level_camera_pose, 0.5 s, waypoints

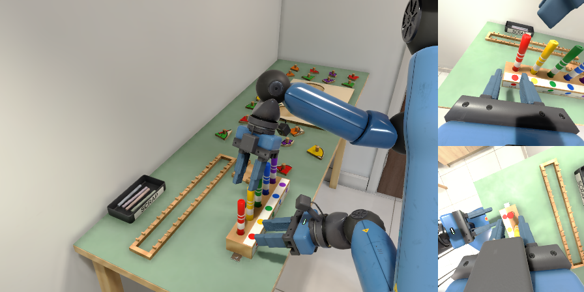R 55 518 644, -26 91 -33, -78 0 62, 32. L 98 618 581, -79 45 40, 45 0 89, 40. Base. Camera 707, -1 54 84, 100 1 0
R514629411474591467422500562032 L525654395421545540545500589040 B500500500

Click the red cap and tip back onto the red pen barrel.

R516624415466583456422500562040 L528649390425553539546500589040
